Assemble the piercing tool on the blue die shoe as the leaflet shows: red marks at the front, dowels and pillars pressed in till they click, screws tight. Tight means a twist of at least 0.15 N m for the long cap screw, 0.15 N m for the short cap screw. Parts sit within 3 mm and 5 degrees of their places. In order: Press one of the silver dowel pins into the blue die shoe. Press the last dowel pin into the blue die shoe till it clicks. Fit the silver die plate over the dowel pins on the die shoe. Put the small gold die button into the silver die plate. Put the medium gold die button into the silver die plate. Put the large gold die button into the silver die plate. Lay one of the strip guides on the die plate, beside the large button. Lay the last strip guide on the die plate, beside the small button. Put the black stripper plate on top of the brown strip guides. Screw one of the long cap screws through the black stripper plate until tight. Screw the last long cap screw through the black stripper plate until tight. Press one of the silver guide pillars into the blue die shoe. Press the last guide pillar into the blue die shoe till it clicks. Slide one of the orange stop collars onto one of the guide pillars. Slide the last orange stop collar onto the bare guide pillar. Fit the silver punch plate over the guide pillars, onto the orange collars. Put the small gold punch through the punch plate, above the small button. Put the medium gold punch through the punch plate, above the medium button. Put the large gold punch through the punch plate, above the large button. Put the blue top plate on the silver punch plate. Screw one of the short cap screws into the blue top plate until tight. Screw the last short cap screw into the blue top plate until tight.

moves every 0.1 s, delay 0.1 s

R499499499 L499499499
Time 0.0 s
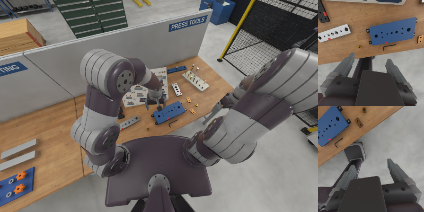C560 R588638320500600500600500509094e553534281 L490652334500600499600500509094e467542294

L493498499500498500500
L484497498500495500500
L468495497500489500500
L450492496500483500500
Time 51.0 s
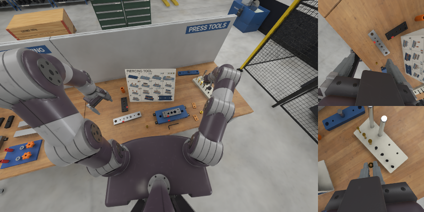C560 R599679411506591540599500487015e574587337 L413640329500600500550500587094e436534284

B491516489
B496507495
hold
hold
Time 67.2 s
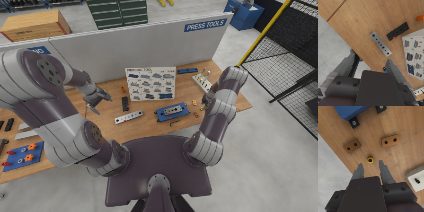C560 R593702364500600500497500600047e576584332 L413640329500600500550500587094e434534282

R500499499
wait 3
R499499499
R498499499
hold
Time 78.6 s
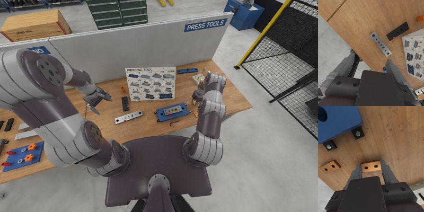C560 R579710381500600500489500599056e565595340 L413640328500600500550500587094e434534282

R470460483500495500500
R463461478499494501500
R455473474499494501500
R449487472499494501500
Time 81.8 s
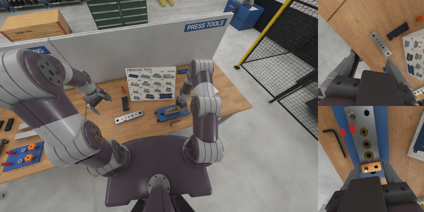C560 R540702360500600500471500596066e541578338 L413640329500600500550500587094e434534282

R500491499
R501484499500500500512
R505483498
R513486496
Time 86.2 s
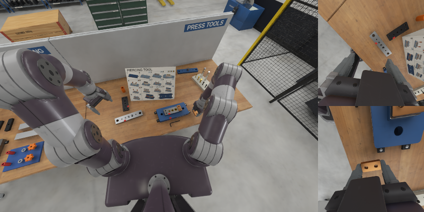C560 R572703350500600501466499594056e566577332 L413640329500600500550500587094e434534282

R442464500499502501500
R436477500
R432490500500501501500
R430500500500502501500
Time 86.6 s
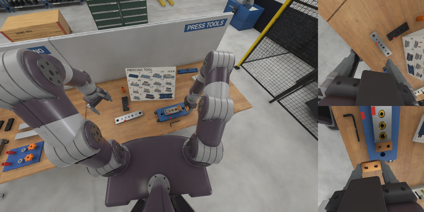C560 R549688351501600500468500595056e547563330 L413640329500600500550500587094e434534283

R432507500
R437511500500501502500
R451511499500501502500
R465509499
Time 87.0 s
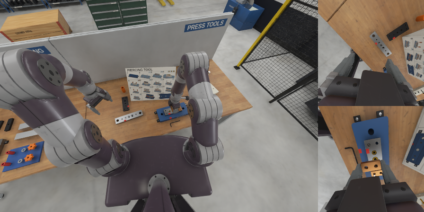C560 R521690351501600500470500595056e526566330 L413640329500600500550500587094e435534283

R480505500
R492502500
hold
hold
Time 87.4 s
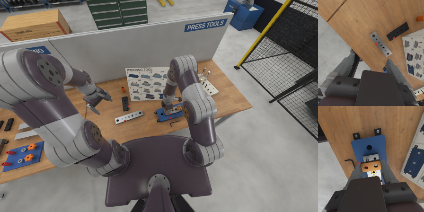C560 R511693351500600500471500596056e519569330 L413640329500600500550500587094e435534283

hold
hold
hold
R501499499
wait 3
R501505499500501500500
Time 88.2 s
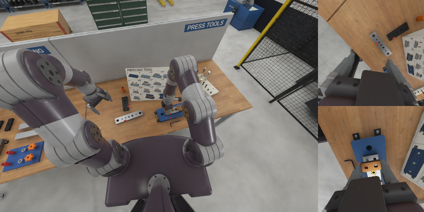C560 R511693351499600500471500596056e519569330 L413640329500600500550500587094e434534283

R501510499
R501511499500500499500
R501510499
R500510499500500500500
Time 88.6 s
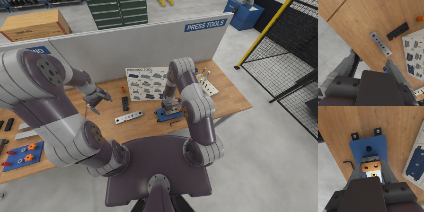C560 R511697351500600500471500596056e518572331 L413640329500600500550500587094e434534283

R500509499
R501508499
R501507499
R501504499
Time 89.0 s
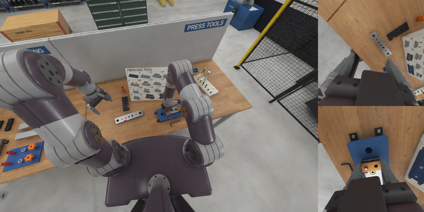C560 R511702351500600499471501596056e518576333 L413640329500600500550500587094e434534283

hold
hold
R500500499 L501507506500503500484
R500500499499500500510 L501517513500506500500
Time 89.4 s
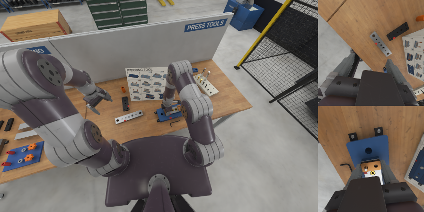C560 R511702352500600500471500596056e518577334 L413640329500600500551500586094e434534283

L502532524500511500500
R501498500500500500500 L502543534500515500500
R501490500 L502550540501518500500
R502482498 L502552541501518500500
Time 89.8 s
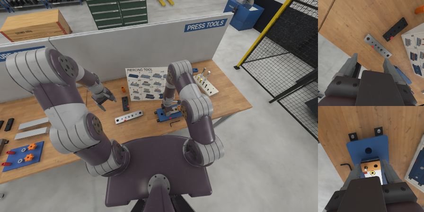C560 R511701352500600500471500596066e518577333 L413655341500600499565501576078e430542297

R507475497500502500500 L503552541501518501500
R516469495500505500500 L503552541502519501500
R528462493500509500500 L503553541502519500500
R537458491500512500500 L503552540502519500500
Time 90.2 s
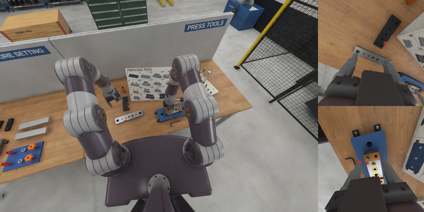C560 R516690350500600500476500597066e521568329 L414678358500600499583501555078e427562317

R541455490499514500500 L502550539502518500500
R542454489499514500500 L502545536502516500500
R542453489499514499500 L502536529502513501500
R542453490499514499500 L502525520502509501500
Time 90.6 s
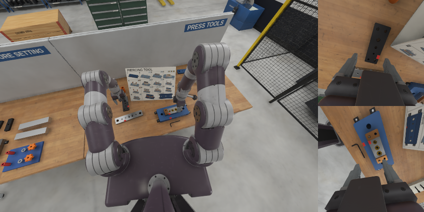C560 R533671346499600500496500600066e534551319 L415699374501600498594500533078e426586330

R543453490499514499500 L501513511502505500500
R542453490500514499500 L500505504
R539456490499513499500
R535462491499512499500 L500499500
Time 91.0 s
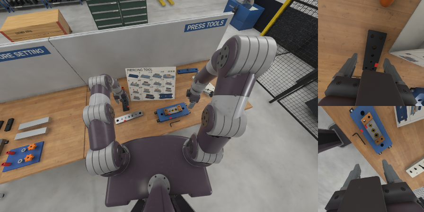C560 R550651343499600501516499599066e544538303 L415704379500600500596500527078e427596333

R527470493499509499500
R519479495499506499500
R510488497499503499500
R505495499
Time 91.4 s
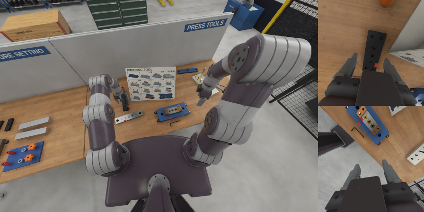C560 R560640341500600500528500596066e547534292 L415704379500600500596500527078e427596333

hold
R500499499500501500500
hold
hold
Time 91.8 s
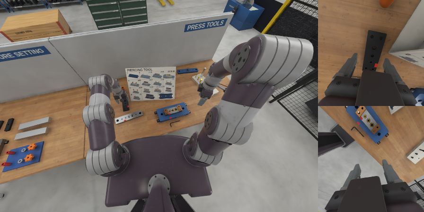C560 R561639341500600500529500596066e548533292 L415704379500600500596500527078e427596333

hold
hold
hold
L500498498
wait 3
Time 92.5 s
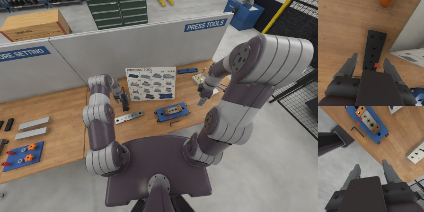C560 R561639341500600500529500596066e548533292 L415704379500600500596500527078e427595333

L502506500
L503514500
L504519499
L503519499500501500500
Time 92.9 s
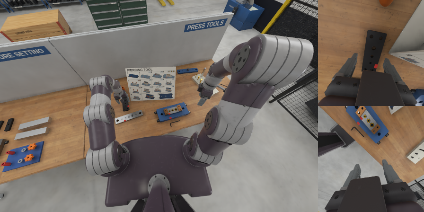C560 R561639341500600500529500596066e548533292 L415707379500600500596500527078e427598333

L502516499
L501511499500500500500
L500505499
L500501499
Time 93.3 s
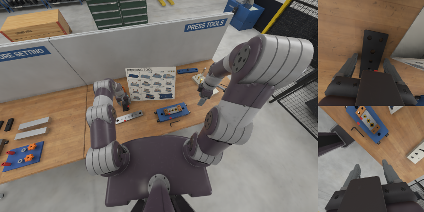C560 R561639341500600500529500596066e548533292 L416714379500600499596500526078e428605334

hold
L500499499500500500460
L500499499500500500460
L500499499500500500460
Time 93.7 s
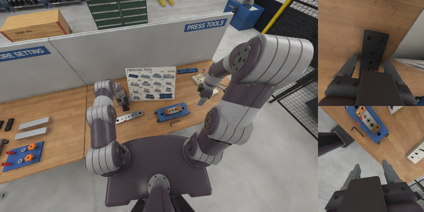C560 R561639341500600500529500596066e548533292 L416714379500600499596500526070e428605334

L500499499500500500490
L500499499500500500490
L500499499500500500490
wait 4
L499491499
L497481499500501500500
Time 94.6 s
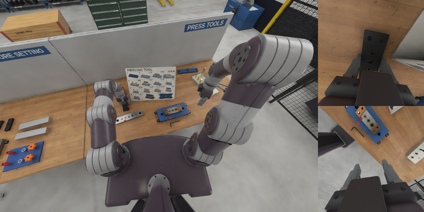C560 R561639341500600500529500596066e548533292 L416714379500600499596500527056e428605334

L488465502501504500500
L479450501501507500500
L474441502500508500500
L475441501500509501500
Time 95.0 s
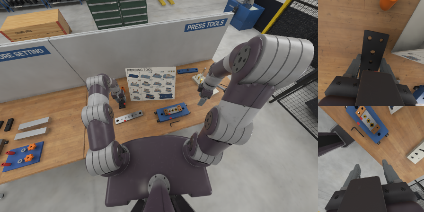C560 R561639340500600500529500596066e548533291 L410699379501600500598499520056e425595332

L487450500500511501500
R501500499 L503461499500513500500
L525475496500517500500
L543487494500519500500
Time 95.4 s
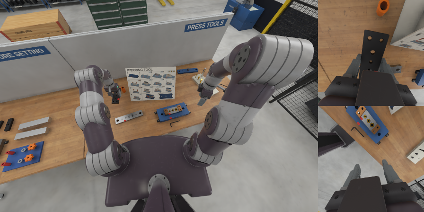C560 R561639341500600500529500596066e548533292 L408682379500600500600500502056e424582328

L558496491500520500500
L565501491500521500500
L569504490500522500500
L569505490500521500500
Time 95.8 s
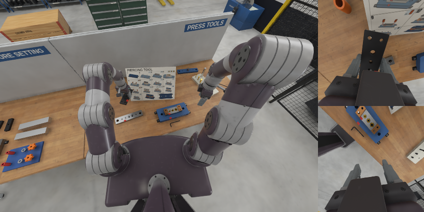C560 R561639340500600500529500596066e548533292 L432682376500600500596500471056e436575327

L568505489500521500500
L568505489499521499500
L568505490499521499500
L568505490500521500500
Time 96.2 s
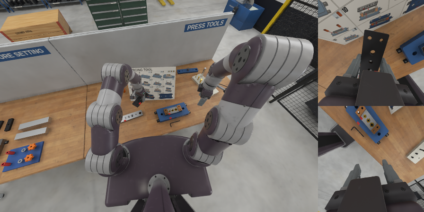C560 R561639341500600500529500596066e547533292 L461685372500600499582500443056e453575327

L568505490501521500500
L569505490501521499500
L568505490500521499500
L567505490500521499500
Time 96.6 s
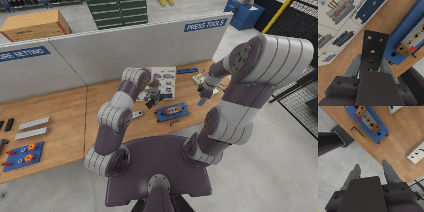C560 R561639341500600500529500596066e547533292 L489689368499600499561500421056e471579325

L565505490500520499500
L560504491501518499500
L548502493501515499500
L533500495501511499500
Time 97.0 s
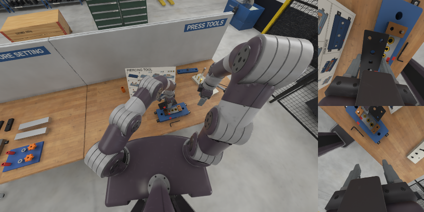C560 R560639341500600500529500596066e547533292 L516692364499600499536500407056e486588321

L518499497500506499500
L507497499500502499500
hold
hold
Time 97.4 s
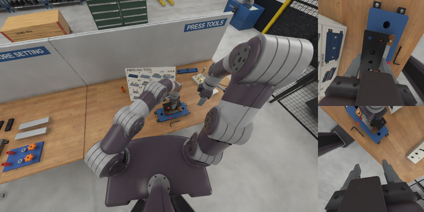C560 R560639341500600500529500596066e547533292 L523693363499600499529499404056e491592319

hold
hold
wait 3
L498497498
hold
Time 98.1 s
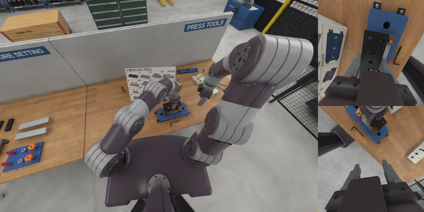C560 R560639341500600500529500596066e547533292 L523693363500600499529499404056e491592319

hold
L499496499
L501496494
L503497485
L504499480
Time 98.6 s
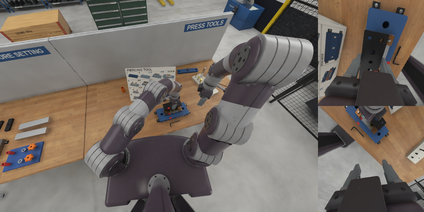C560 R560639341500600500529500596066e547533291 L523693362500600499529499404056e491592319

L503502481
L502505487
L500507494
L499507498
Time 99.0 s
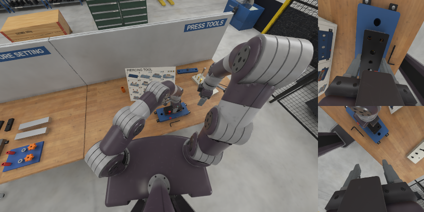C560 R560639341500600500529500596066e547533292 L525696356499600499529500404056e493590317

L499507499
L499504499501500500500
hold
hold
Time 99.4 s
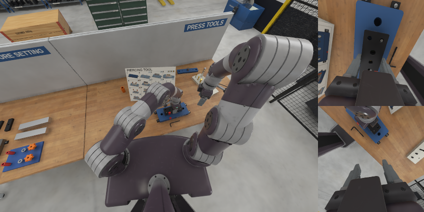C560 R560639341500600500529500596066e547533292 L525699356499600500529500404056e494593317

hold
hold
L499499499500500500510
hold
hold
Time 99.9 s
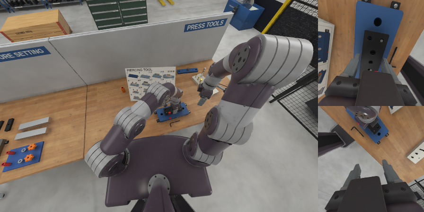C560 R560639341500600500529500596066e547533292 L525699356500600500529500404066e494593317

L499500498
L499496498
L498487499
L491480497500498500500
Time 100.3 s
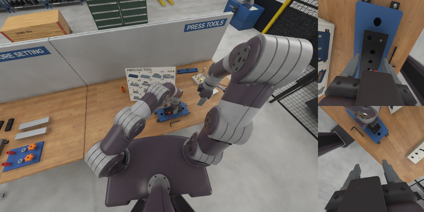C560 R560640341500600500529500596066e547533292 L525698356499600500529500404066e494593317

L478479493500494500500
L463477490500490500500
L450474488500486500500
L442471486500484500500
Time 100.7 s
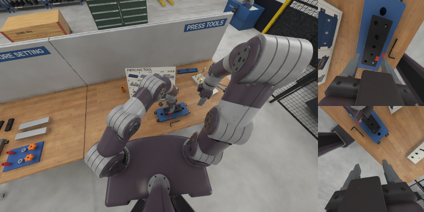C560 R560640341500600500529500596066e547533292 L514689353500600500539500408066e489581316

Re500501501 L440470484499483501500e467457495
L439470484499483501500
L440470484499483501500
L440471484499483501500
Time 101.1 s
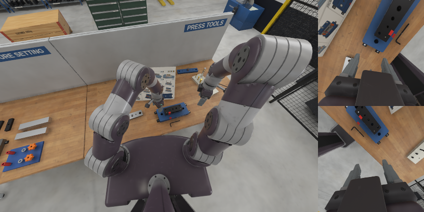C560 R560640341500600500529500596066e547534292 L489677347500600501560500420066e475563313

L439471484499483501500
L439470485499483501500
L439470485500483501500
L439470484500483501500
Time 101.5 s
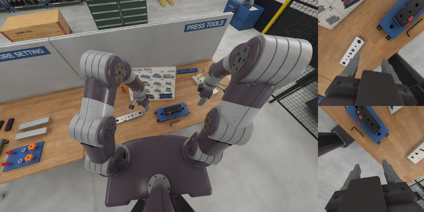C560 R561640341500600500529500596066e547534292 L464664341501600500578500437066e458549306

L439471484499483501500
L439471484499483501500
L440470484499483501500
L442471485499483502500
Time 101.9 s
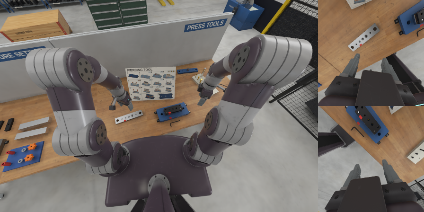C560 R561639341500600500529500596066e548534292 L439652335501600501591499458066e444540295

L444472486499484502500
L452477487499486501500
L464482490499490501500
L477488494499493502500
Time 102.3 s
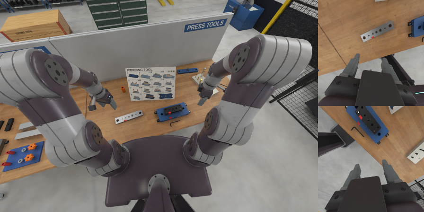C560 R561639341500600500529500596066e548534293 L418641330501600501598499479066e436535285

L489494497
L496498499500499501500
L499499499
hold
